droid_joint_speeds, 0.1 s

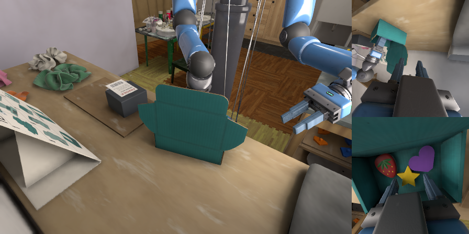R joints -25 18 74 -6 -81 26, 566 -16 816, 21 0 -98, 0 -100 0, 68. L joints 27 10 89 59 -87 101, 581 252 939, 51 -70 -50, 81 59 0, 34. Torso joints 731. Base. Camera 1056 85 1286, -73 -24 -64, -32 95 1

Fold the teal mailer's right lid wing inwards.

[-0.01, 0.02, 0.81, 0.00, -0.82, -0.07, 0.27, -0.32, 0.47, -0.64, 0.04, -0.19, -0.31, 0.64, 0.000, 0.000, 0.000, 0.00]
